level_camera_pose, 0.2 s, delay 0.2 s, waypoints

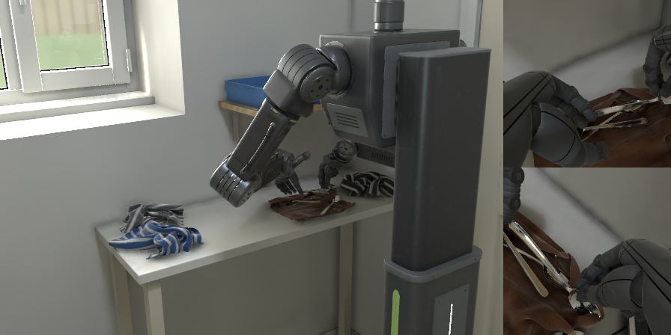R 226 565 1655, -2 100 5, -41 -5 91, 0, tips 13 45 103, 20 54 105, 6 56 105, -9 36 47, -18 35 42. L 129 555 1601, 49 84 22, 33 5 -94, 24, tips 12 -21 104, 18 -58 105, 3 -58 105, -11 -58 102, -23 -59 92. Base. Camera 1420, -1 29 96, 100 3 0
R557641664498600505459495591000t500500500i500500500m500500500r500500500l500500500 L532639650549584522533505406024t500500500i500500500m500500500r500500500l500500500 B500500500

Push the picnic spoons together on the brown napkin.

R556641664498600504460495592000t502512495i499494498m499495498l501499501 L533641659554583515520505402024m500501500
